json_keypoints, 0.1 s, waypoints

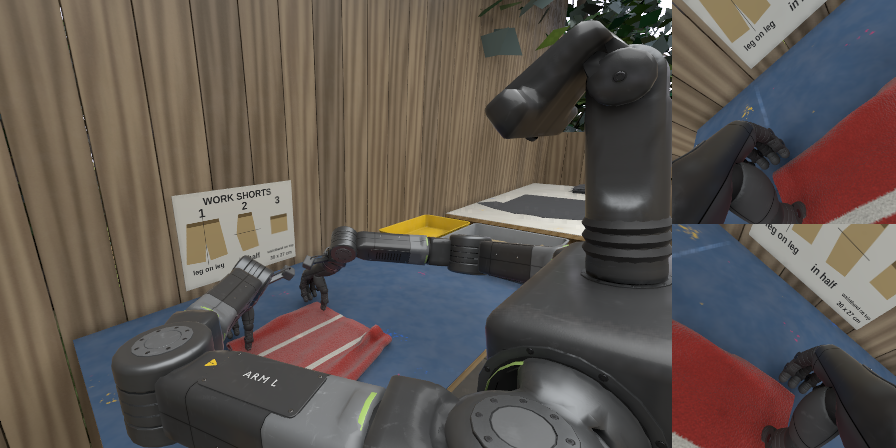R 696 -128 30, 2 0 -100, 100 0 2, 54, tips 15 12 124, 21 81 125, 4 82 126, -13 82 122, -27 83 109. L 686 109 29, 2 0 -100, -100 0 -2, 54, tips 15 -12 125, 21 -81 126, 4 -81 125, -13 -82 121, -28 -84 110. Base. Camera 15 406 491, 71 -65 -26, -68 -73 -3
{"right": {"points": [693.1, -128.4, 150.3, 658.3, -127.8, 29.6, 732.7, -127.8, 31.0], "thumb": [15.2, 12.0, 124.0], "index": [21.0, 81.1, 125.2], "middle": [4.1, 81.6, 125.6], "ring": [-12.6, 81.6, 121.7], "little": [-27.2, 83.5, 109.0]}, "left": {"points": [683.0, 108.5, 149.4, 648.6, 108.8, 28.6, 722.5, 108.9, 30.2], "thumb": [14.7, -12.2, 124.6], "index": [21.4, -81.3, 125.8], "middle": [3.9, -81.0, 125.4], "ring": [-12.7, -81.9, 121.4], "little": [-27.8, -84.0, 109.7]}, "base": [0.0, 0.0, 0.000]}

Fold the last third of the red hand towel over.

{"right": {"points": [692.0, -127.8, 140.9, 656.9, -127.8, 20.1, 732.4, -127.9, 21.8], "thumb": [14.9, 11.7, 124.3], "index": [20.9, 82.6, 124.9], "middle": [4.2, 81.8, 125.1], "ring": [-12.7, 81.7, 121.9], "little": [-27.9, 83.1, 109.5]}, "left": {"points": [680.9, 108.4, 140.1, 646.4, 108.9, 19.3, 720.9, 108.6, 21.0], "thumb": [14.6, -11.5, 124.2], "index": [21.3, -82.1, 125.5], "middle": [3.9, -79.4, 125.6], "ring": [-12.8, -82.0, 121.6], "little": [-27.7, -84.0, 109.7]}, "base": [0.6, 0.0, 0.000]}
